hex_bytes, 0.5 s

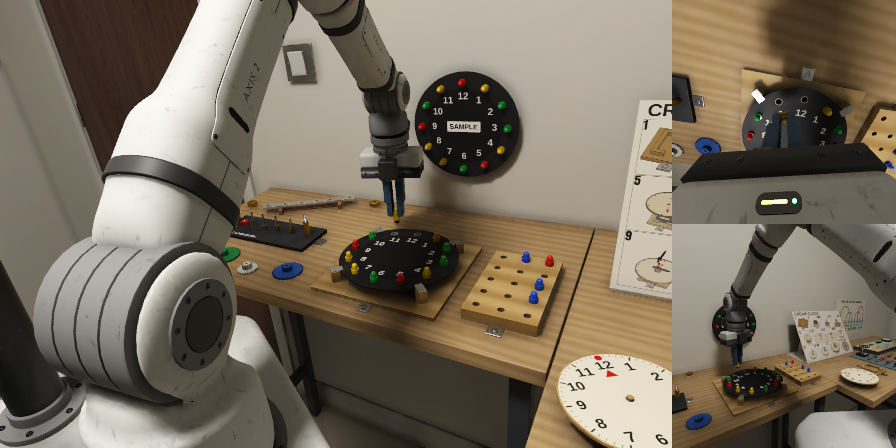R 66 386 844, 0 100 0, 95 0 -31, 9. Base. Camera 475, -6 43 90, 99 13 0

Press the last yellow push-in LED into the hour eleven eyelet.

8527A4895800800800FFF800800800
